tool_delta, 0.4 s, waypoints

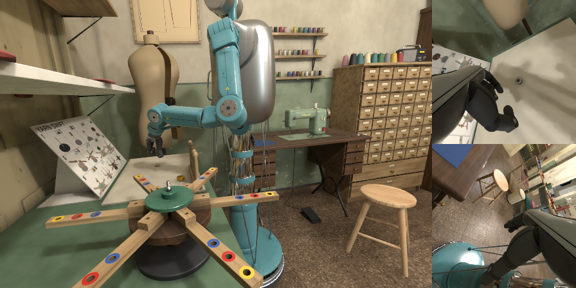R 174 329 1288, -9 96 -27, 98 4 -18, 96, tips 15 -12 123, 21 106 124, 4 106 125. L -276 255 849, 1 100 -1, 70 -2 -72, 19, tips 17 -23 106, 17 -71 107, 6 -44 74. Base. Camera 329, -1 24 97, 100 5 0

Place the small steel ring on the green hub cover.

R500500500t500500500 L533426532499500504499t500500500i500500500m500500500 B500500500
